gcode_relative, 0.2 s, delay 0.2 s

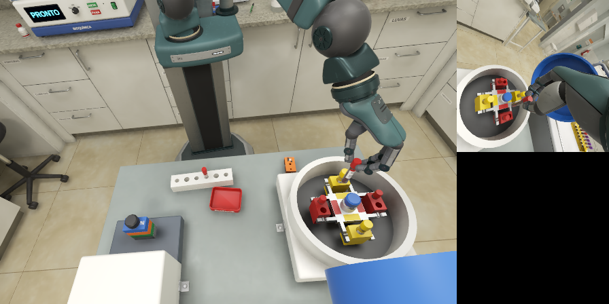R 691 314 292, 8 -12 -99, 80 60 -1, 9, tips 15 33 124, 24 58 125, 7 57 125. Base. Camera 900 64 669, -60 2 -80, 15 99 -8

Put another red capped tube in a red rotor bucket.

G91 G1 X13.7 Y29.7 Z-17.7 A0.3 B-0.2 C1.3 S0.0
